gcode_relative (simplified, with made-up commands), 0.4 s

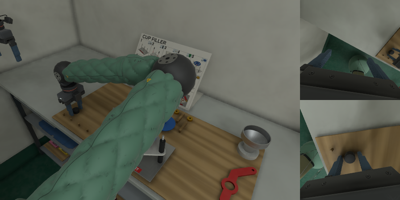R 705 88 27, 0 0 -100, 98 -18 0, 46. L 714 405 237, 0 0 -100, 0 -100 0, 110. Base. Camera 167 -450 647, 75 24 -62, 33 -94 4

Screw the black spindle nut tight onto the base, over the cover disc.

T1 G91 G1 X-0.2 Y-0.2 Z-0.6 A0.0 B0.0 C0.0 S22.7
